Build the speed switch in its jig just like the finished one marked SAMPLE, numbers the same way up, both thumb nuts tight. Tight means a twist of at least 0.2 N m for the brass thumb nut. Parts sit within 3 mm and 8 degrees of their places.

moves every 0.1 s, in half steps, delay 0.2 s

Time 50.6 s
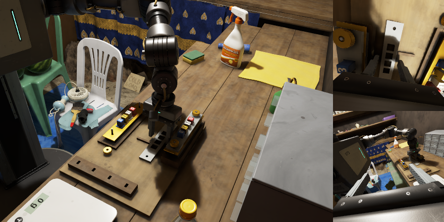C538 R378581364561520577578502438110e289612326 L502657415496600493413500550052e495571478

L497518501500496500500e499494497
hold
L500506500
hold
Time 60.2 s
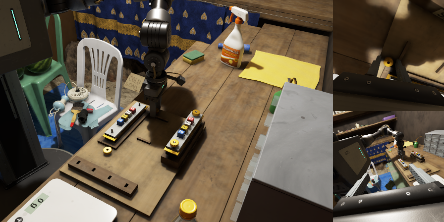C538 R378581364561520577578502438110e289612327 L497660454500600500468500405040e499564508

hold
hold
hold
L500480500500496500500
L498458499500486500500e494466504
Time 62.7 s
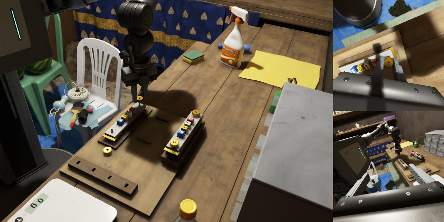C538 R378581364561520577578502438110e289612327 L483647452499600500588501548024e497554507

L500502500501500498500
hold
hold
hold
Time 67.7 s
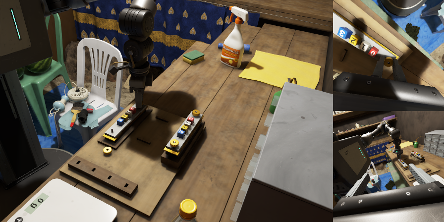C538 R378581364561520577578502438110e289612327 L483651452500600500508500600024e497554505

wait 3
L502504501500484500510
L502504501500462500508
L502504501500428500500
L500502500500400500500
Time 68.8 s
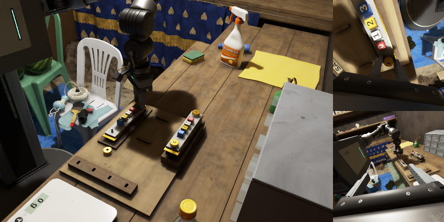C538 R378581364561520577578502438110e289612327 L483651452500600500437500578032e497555505

L502502501500382500500e501502503
L500502500500382500500
L498502499500384500500
L500502500500382500500
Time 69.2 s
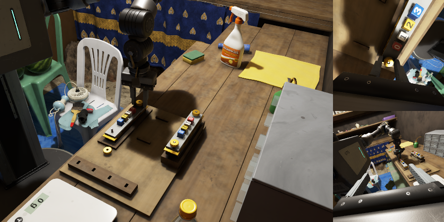C538 R378581364561520577578502438110e289612327 L483651452500600500400500506032e498557506

L501502503500384500500e501504503
L500502500500382500500
L500502500500382500500
L500502500500382500500e500502500
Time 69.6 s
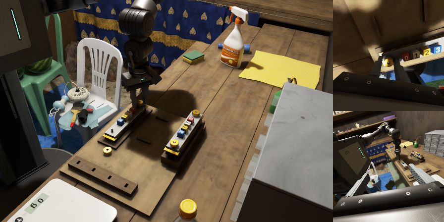C538 R378581364561520577578502438110e289612327 L483651452500600500428500431032e498558506

L500502500500382500500
L500502500499384502500
L500502500499382502500e500502504
L499504502500382500500
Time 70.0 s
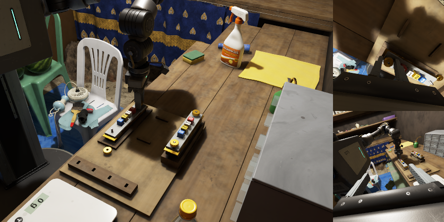C538 R378581364561520577578502438110e289612327 L483651452500600500502500400032e498560507

L498502499500384500500e498490495
L498502499500384500500e497484497
L500502500500382500500
L499502502500382500500
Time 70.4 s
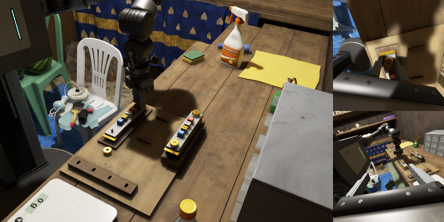C538 R378581364561520577578502438110e289612327 L483651452500600500575500434032e498558506

L500502500499382502500e501504503
L502502501499382502500
L500502500500382500500
L500502500500394500468
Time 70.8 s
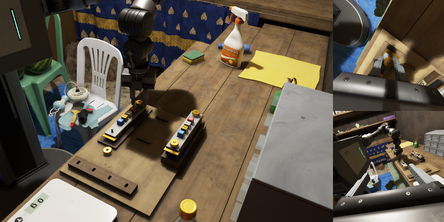C538 R378581364561520577578502438110e289612327 L483651452500600500599500510032e498559507

L500504500500446500500e500498500
L500504500500506500500
L500502500500564500500
L500502500500598500500
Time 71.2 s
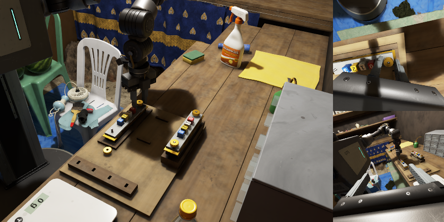C538 R378581364561520577578502438110e289612327 L483651452500600500580500560026e498560506

L500502500500614500500e498490499
L500502500500618500500
L500502500501618498500
L500502500500618500500
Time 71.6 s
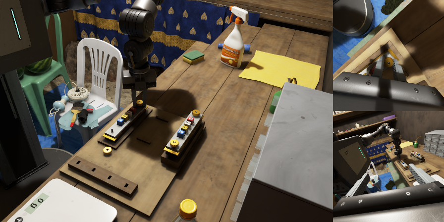C538 R378581364561520577578502438110e289612327 L483651452500600500600500498023e498559506

L500502500500618500500e497488497
L500502500501616498500
L500502500501616498500
L500502500500618500500
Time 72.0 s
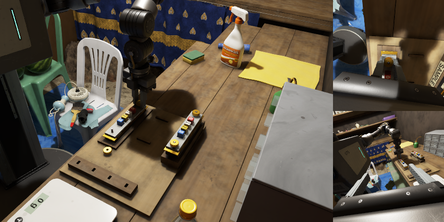C538 R378581364561520577578502438110e289612327 L483651452500600500566500425023e498557506

L500502500500618500500e499488502
L500502500498616499500
L500502500500618500500
L500502500500618500500e498490499
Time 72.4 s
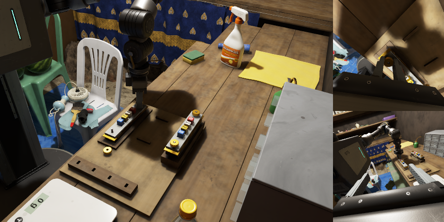C538 R378581364561520577578502438110e289612327 L483651452500600500489500401023e497556505

L500502500498618499500
L500500500500616500500
L500500500500616500500e498490499
L500502500500616500500
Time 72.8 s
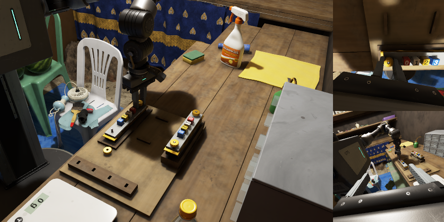C538 R378581364561520577578502438110e289612327 L483651452500600500419500441023e497555505

L500500500500618500500
L500500500500616500500e496488498
L500500500500618500500
L500500500500618500500
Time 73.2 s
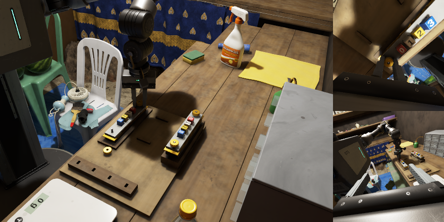C538 R378581364561520577578502438110e289612327 L483651452500600500402500519023e497553504

L500500500500618500500
L500500500500618500500e504510506
L500500500500618500500
L499502502500608500500
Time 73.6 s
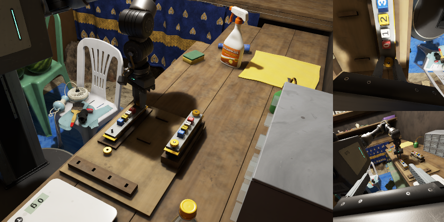C538 R378581364561520577578502438110e289612327 L483651452500600500447500585023e497553504

L499500502500572500500
L499500502500530500500
hold
hold
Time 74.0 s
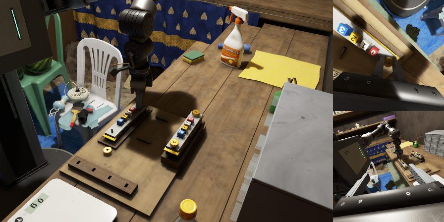C538 R378581363561520577578502438110e289612327 L483651452500600500507500600023e497554505

L500500500500484500510
L500500500500464500509
L500500500500430500500e499496502
L499502502500402500500
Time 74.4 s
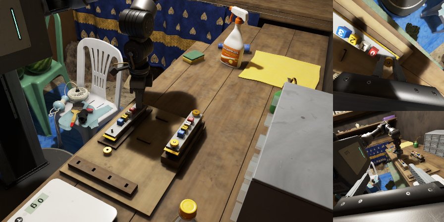C538 R378581364561520577578502438110e289612327 L483651452500600500500500600024e497554505

L500502500500386500500
L500502500500384500500
L500502500500382500500e501502503
L500502500500382500500
